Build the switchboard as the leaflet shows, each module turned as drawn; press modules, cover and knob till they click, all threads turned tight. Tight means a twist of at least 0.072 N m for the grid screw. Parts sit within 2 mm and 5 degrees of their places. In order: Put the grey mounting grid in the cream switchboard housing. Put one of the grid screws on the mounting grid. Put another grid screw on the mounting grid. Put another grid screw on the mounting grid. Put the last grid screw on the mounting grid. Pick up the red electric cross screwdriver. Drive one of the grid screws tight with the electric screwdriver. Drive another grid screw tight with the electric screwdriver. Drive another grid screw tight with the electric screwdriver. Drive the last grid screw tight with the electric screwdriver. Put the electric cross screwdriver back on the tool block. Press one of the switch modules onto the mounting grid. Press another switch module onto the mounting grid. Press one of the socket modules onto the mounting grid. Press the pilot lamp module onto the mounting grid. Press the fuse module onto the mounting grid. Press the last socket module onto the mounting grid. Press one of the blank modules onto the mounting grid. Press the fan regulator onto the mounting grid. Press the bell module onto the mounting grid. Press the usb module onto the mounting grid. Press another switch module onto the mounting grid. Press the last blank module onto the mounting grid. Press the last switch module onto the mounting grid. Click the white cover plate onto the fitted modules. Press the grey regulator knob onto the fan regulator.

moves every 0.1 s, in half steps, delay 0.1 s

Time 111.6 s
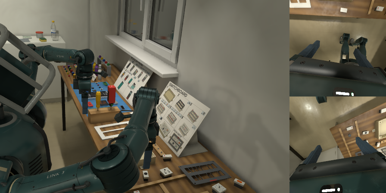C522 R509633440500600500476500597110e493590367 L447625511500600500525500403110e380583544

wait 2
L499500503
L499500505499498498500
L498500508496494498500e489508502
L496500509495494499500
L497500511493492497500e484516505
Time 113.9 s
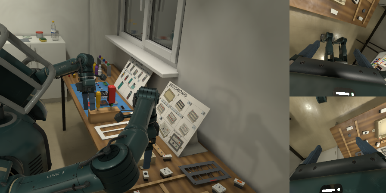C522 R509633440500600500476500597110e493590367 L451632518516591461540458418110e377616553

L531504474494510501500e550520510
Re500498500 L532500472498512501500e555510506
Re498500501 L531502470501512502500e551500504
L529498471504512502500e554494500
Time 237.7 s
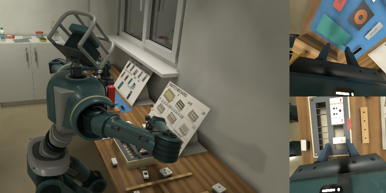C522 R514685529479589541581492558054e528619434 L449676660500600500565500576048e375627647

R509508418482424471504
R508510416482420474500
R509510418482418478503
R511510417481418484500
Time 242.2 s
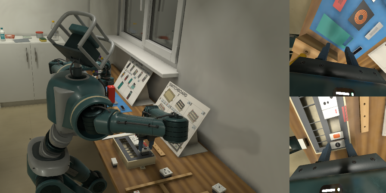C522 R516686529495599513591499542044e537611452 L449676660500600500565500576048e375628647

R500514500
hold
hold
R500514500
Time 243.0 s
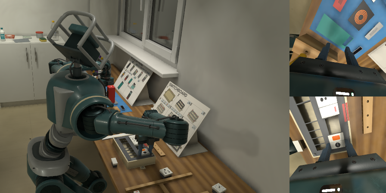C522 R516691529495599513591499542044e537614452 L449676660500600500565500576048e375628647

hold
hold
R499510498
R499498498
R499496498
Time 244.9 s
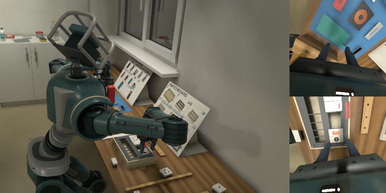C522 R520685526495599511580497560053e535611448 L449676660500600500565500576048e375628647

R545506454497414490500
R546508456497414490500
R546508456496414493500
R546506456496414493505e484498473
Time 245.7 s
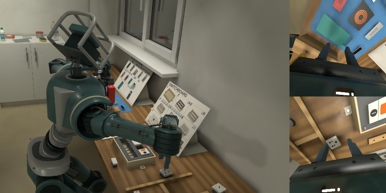C522 R540688507499600502466498594061e528613434 L449676660500600500565500576048e375628647

R510502489497478499500
hold
hold
hold
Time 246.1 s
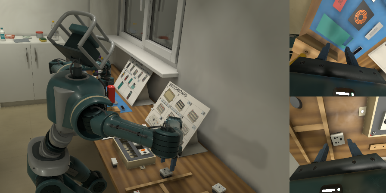C522 R542688504499600500448500585061e527613433 L449676660500600500565500576048e375628647

R498522501501500497500
R498542501501498497495
R498542501
R501530502
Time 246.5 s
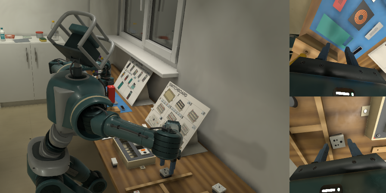C522 R542695504500600500447500585056e528616434 L449676660500600500565500576048e375628647

R500516500
hold
hold
R500500500500500500477
hold
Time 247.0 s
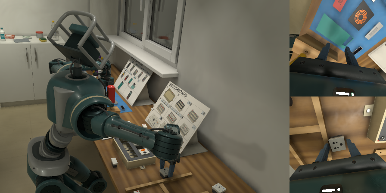C522 R542697504500600500447500585056e528616434 L449676660500600500565500576048e375628647

hold
hold
hold
hold
R500486500
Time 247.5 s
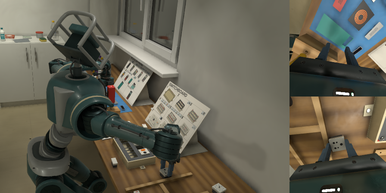C522 R542697504500600500447500585044e528616434 L449676660500600500565500576048e375628647

R501470502
R497454507500508500500e497478499
R489444513500518500500
R477446528500534500500
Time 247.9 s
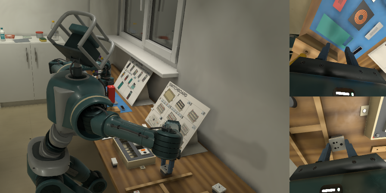C522 R542691504500600500449500586044e528614434 L449676660500600500565500576048e375627647

R467456538500550500500
R460470550500562500500
R452482557500572500500e526478555
R447492562501582502500e528478565
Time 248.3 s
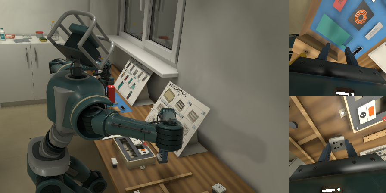C522 R535681513501600500482500598044e531609439 L449676660500600500565500576048e375627647

R445496568501588502500e528484574
R443500569500588500500e527486584
R443502569500588500500e522486587
R445502568500588500500e516490588
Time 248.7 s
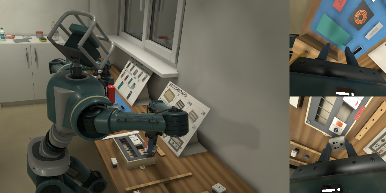C522 R523680527501600499545500589044e537605456 L449676660500600500565500576048e375627647

R448504561500584500500e510492583
R462508546502562499500
R477512528503536501500
R490508511501516502500
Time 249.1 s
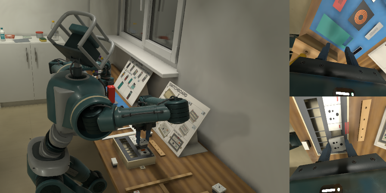C522 R512681540501600499587500549044e539603474 L449676660500600500565500576048e375628647

hold
R500500500
hold
R500502500
R500514500502502499500
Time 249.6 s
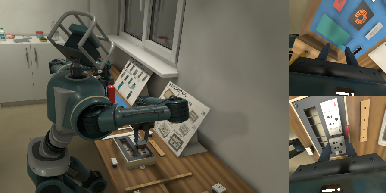C522 R511682542500600500590500543044e540604476 L449676660500600500565500576048e375628647

R500526500
R500528500
R500524500
R500514500
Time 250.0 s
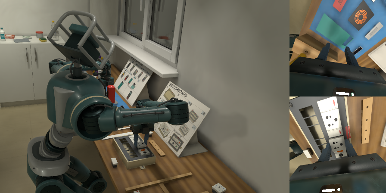C522 R511688542500600501591500542044e540607477 L449676660500600500565500576048e375628647

hold
R500500500
hold
R500502500
R500510500
R500520500
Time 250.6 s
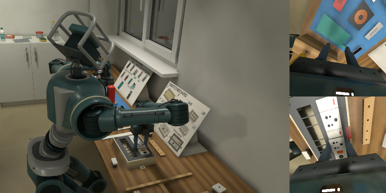C522 R511689542500600501591500542044e540608477 L449676660500600500565500576048e375628647

R500522500
R500524500
hold
hold
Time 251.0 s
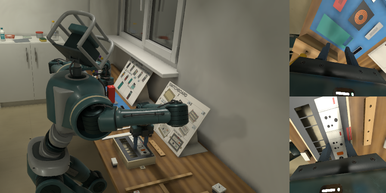C522 R510691542500600501591500542044e541609478 L448676660500600500565500576048e375627647

R500524500
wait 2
R500510500
R500500500
R500496500
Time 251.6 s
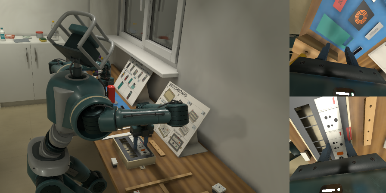C522 R510691542500600500591500542044e541609478 L449676660500600500565500576048e375628647

hold
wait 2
R500496500499500498510
R500496500499500498504
R500496500500500500500
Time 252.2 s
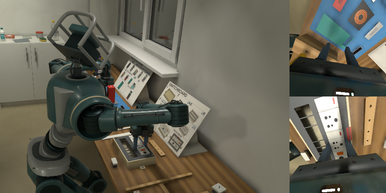C522 R510691542500600500591499542044e541609478 L449676660500600500565500576048e375628647

hold
hold
hold
R500500500
R500488500
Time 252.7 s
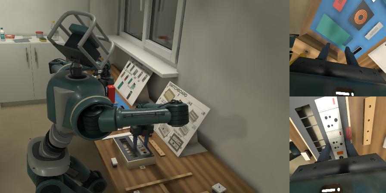C522 R511690542500600500591499542048e541609478 L449676660500600500565500576048e375628647

R502474503500502500500e496476500
R505464520500516500500e496474509
R510464540500532500500
R514478559500544500500
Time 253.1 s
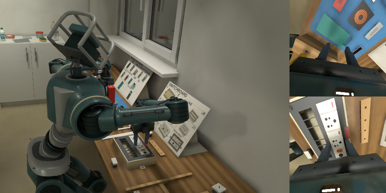C522 R511685544500600501593499537048e540605478 L449676660500600500565500576048e375627647

R517494571500554500503
R521506581498564501500
R522510592500570500500
R523514596502572499500
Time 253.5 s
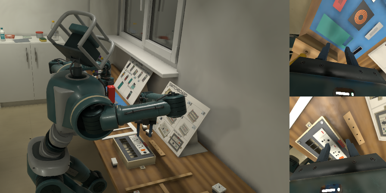C522 R515683559500600500600500497051e539606491 L449676660500600500565500576048e375627647

R524516598502574499500e475514583
R524518595500574500500
R524516591500570500500
R518512573502554499500
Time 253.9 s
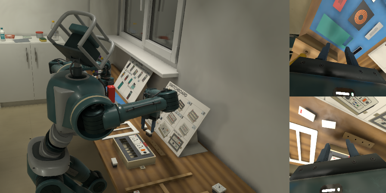C522 R520686580499600499582500443051e533610510 L449676660500600500565500576048e375627647

R513510548502536499500
R507506524502518499500
R502502508502506499500
hold
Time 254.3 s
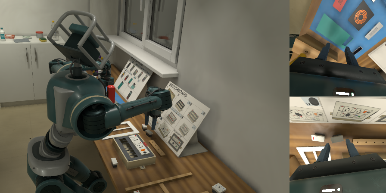C522 R523688592499600500562500421051e528613519 L449676660500600500565500576048e375627647

hold
R500522500
R500542500499498498500
R500542500
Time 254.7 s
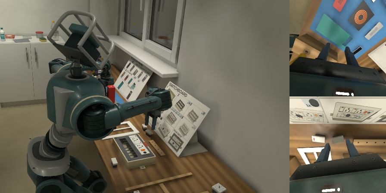C522 R523690592500600500561500421051e528614520 L449676660500600500565500576048e375627647

R500530500
R500516500
R500506500
hold
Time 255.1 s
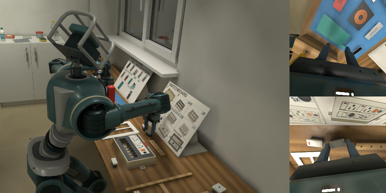C522 R523697592500600500562500422051e528618521 L449676660500600500565500576048e375627647

R502500499502500499482
hold
R500500500500500500500
hold
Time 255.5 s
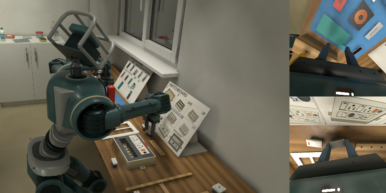C522 R523697592501600501562500422045e528618520 L449676660500600500565500576048e375627647

hold
hold
R500486500
R499472498500494500500
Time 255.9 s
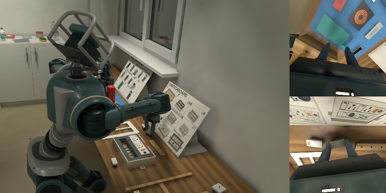C522 R523697592500600500562500422044e528618521 L449676660500600500565500576048e375627647

R491458482500470500500
R479450466500444500500
R465450449498424501500
R451456438498414501500
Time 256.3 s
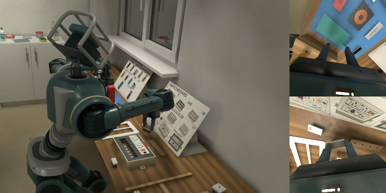C522 R520687587501600501583500444044e530612516 L449676660500600500565500576048e375627647

R438462435498418501500
R428468434499428503500
R421474435498436501500
R419478439498442501500e502474480
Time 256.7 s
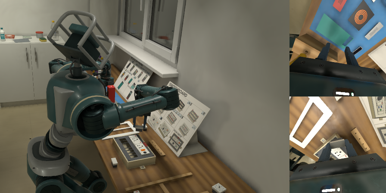C522 R505679572500600501600500500044e534606506 L449676660500600500565500576048e375627647

R419490439498446501500e498478489
R424504443498452501500
R450524463498468501500
R475534482499484503500
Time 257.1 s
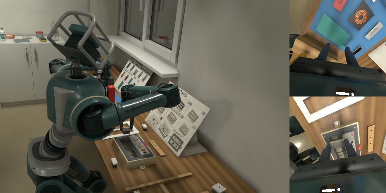C522 R489678560501600500592499538044e534601503 L449676660500600500565500576048e375628647

R490524495
R497510499
hold
hold
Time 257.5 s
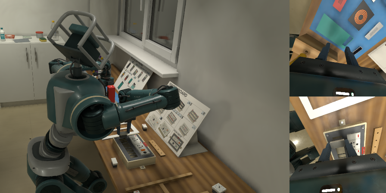C522 R487682558500600500591500542044e535604504 L449676660500600500565500576048e375628647

R500512500
R500526500
R500528500502502499500
R500524500
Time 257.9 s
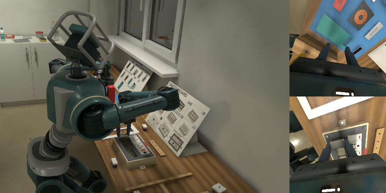C522 R487686558500600500591500542044e535606505 L449676660500600500565500576048e375628647

R500514500
hold
R500504500
hold
R500506500
R500514500
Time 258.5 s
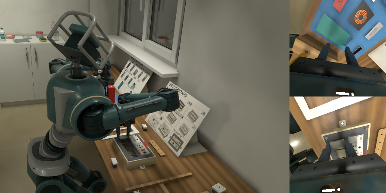C522 R487688558500600501591499541044e535607506 L449676660500600500565500576048e375628647

R500522500
R500526500
R500528500
R500522500
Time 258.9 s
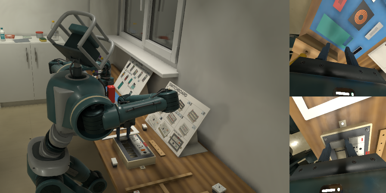C522 R487691558500600501591499541044e535609506 L449676660500600500565500576048e375628647

hold
hold
R500508500
R500498500
R500494500
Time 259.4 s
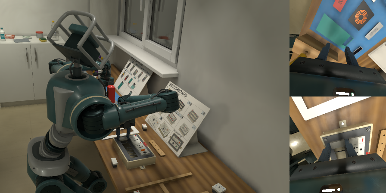C522 R487691558500600501591499541044e535609506 L449676660500600500565500576048e375628647

hold
hold
hold
R500494500500500500510
R500494500500500500504
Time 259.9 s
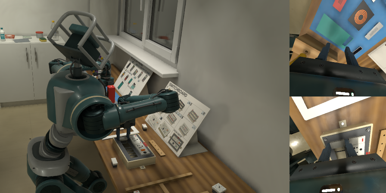C522 R487691558500600501591500541044e535609506 L449676660500600500565500576048e375628647

hold
R503500501499500498500
R500500500
R500488500
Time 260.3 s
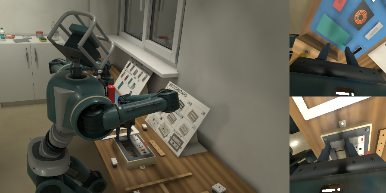C522 R487690559500600500591499541048e535609506 L449676660500600500565500576048e375628647

R505476497500502500500
R525476483500508500500
R544482469500516500503
R560490459500520500500
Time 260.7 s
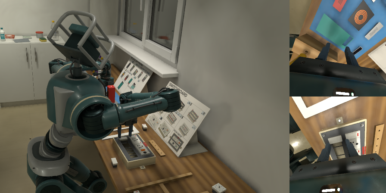C522 R491686556501600500593499537048e536606503 L449676660500600500565500576048e375628647

R567498453498522501500
R574502448498526501500e515494412
R581502444500528500500e509494406
R584502442500530500500e503500405
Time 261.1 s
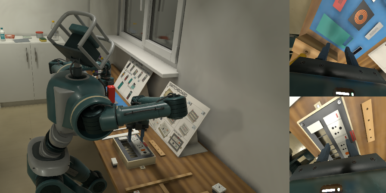C522 R506685545500600500598500519051e539605485 L449676660500600500565500576048e375628647

R584504442500530500503e498506410
R585504444499530498500e493508418
R586504441499530498500e488506421
R584504442500528500500e484506428
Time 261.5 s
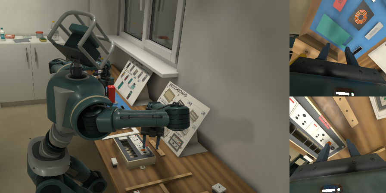C522 R525686532500600500600500496054e539606464 L449676660500600500565500576048e375627647

R584502442500528500500
R584502442498530501500
R584504442498530501503
R584506442499528498500
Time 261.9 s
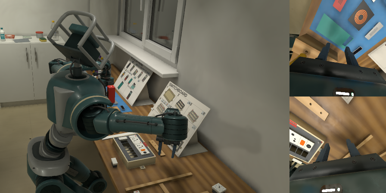C522 R544686520499600501596501474055e535608449 L449676660500600500565500576048e375628647

R584504442499528498500
R585502444499530498500
R585502444499530498500e492504484
R583504443500530500500e495500491
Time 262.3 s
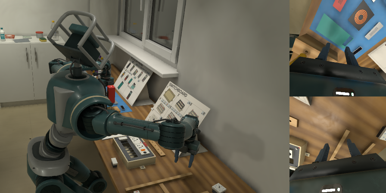C522 R563687507500600500588500453057e532611442 L449676660500600500565500576048e375628647

R584504442500530500504
R585502444499528498500
R585502444499528498500
R581504444499528498500
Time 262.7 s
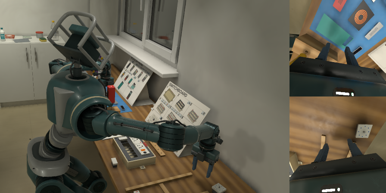C522 R582688494500600500575500434061e532612441 L449676660500600500565500576048e375628647

R576504447499526498500
R561502458500522500500
R544500471500516500500
R522500487
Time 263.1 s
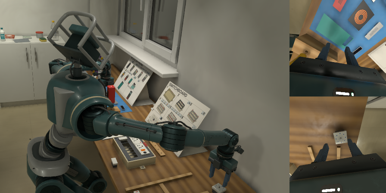C522 R597688483499600501562501421061e534615445 L449676660500600500565500576048e375628647

R507500496499502498500
hold
hold
R500522500
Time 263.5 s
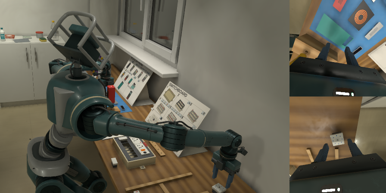C522 R599688482500600500560500420061e535616447 L449676660500600500565500576048e375628647

R501542502500500500495
R501542502
R500530500
R500516500
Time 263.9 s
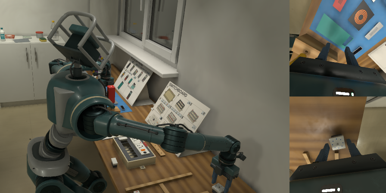C522 R599696483500600500560500420056e536619448 L449676660500600500565500576048e375628647

hold
hold
R500500500499500498477
hold
